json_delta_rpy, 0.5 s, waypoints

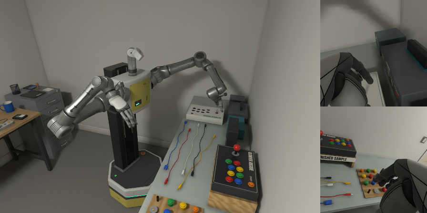R 381 -381 333, 18 18 -97, 94 -33 12, 104, tips 9 -10 133, 25 112 135, 7 113 135, -11 113 131. L 613 442 115, 38 19 -91, 44 -90 0, 43, tips 12 -10 131, 16 -92 132, 6 -47 80, -11 -44 71. Base. Camera 1081 -1024 904, -53 71 -47, 80 60 -1

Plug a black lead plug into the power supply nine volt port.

{"right": {"position": {"x": -0.2, "y": -0.3, "z": -0.2}, "thumb": {"thumb_x": 0.0, "thumb_y": 0.1, "thumb_z": 0.0}}, "left": {"position": {"x": 23.9, "y": 32.3, "z": -15.7}, "rotation": {"roll": -0.1, "pitch": 0.1, "yaw": 1.5}, "grip": 0.42, "thumb": {"thumb_x": -0.2, "thumb_y": 0.1, "thumb_z": -0.3}, "index": {"index_x": 0.0, "index_y": -0.1, "index_z": 0.0}, "middle": {"middle_x": 0.0, "middle_y": 0.0, "middle_z": 0.4}, "ring": {"ring_x": 0.0, "ring_y": 0.0, "ring_z": 0.3}}, "base": {"forward": 0.1, "left": 0.0, "turn_left": 0.0}}
